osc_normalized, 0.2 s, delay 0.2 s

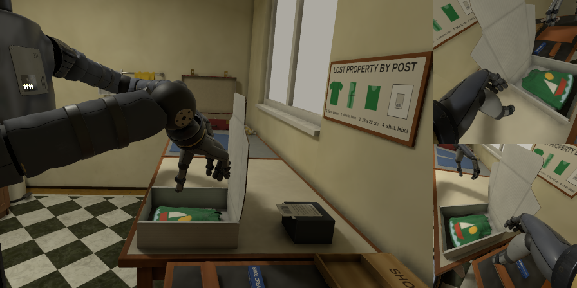R 548 -178 227, -13 28 -95, 70 70 11, 79, tips 15 2 126, 21 95 126, 4 98 125, -12 96 122, -28 97 106. L 533 206 213, -8 -29 -96, -88 47 -7, 44, tips 15 -18 125, 21 -76 125, 4 -76 125, -13 -77 122, -28 -79 110. Base. Camera 556 -754 442, 5 97 -23, 100 -4 5

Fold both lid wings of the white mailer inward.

[0.044, -0.040, 0.061, 0.068, 0.087, -0.111, -0.52, 0.000, 0.054, 0.001, 0.000, -0.020, 0.004, 0.000, 0.000, 0.000, 0.000, -0.012, 0.000, 0.001, -0.017, 0.006, 0.061, 0.039, 0.074, -0.099, 0.052, 0.073, 0.02, 0.000, 0.008, 0.000, 0.000, -0.006, 0.000, 0.000, -0.006, 0.000, 0.000, 0.000, 0.000, 0.000, 0.000, 0.000, 0.000, 0.000, 0.000]
